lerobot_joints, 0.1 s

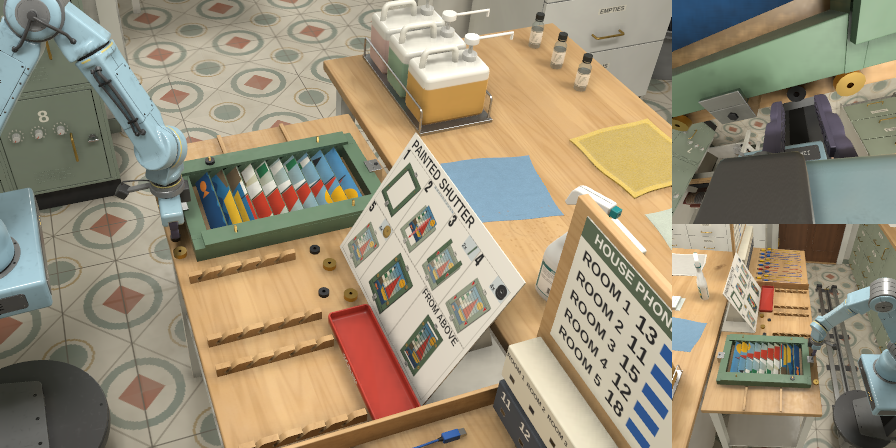R joints -13 32 -30 126 23 35 -43, 457 -68 877, 0 0 -100, -10 -99 0, 31. Torso joints 494. Base. Camera 329 -1312 1968, 28 69 -67, 93 -36 2
{"j1.pos": -13.5, "j2.pos": 31.7, "j3.pos": -29.6, "j4.pos": 125.7, "j5.pos": 22.8, "j6.pos": 34.8, "j7.pos": -43.4, "grip.pos": 43, "t1.pos": 494.5, "forward.pos": 0.0, "left.pos": 0.0, "turn_left.pos": 0.0}

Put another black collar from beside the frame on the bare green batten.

{"j1.pos": -12.2, "j2.pos": 32.9, "j3.pos": -28.2, "j4.pos": 125.9, "j5.pos": 24.4, "j6.pos": 33.1, "j7.pos": -44.1, "grip.pos": 43, "t1.pos": 494.4, "forward.pos": 0.0, "left.pos": 0.1, "turn_left.pos": 0.0}
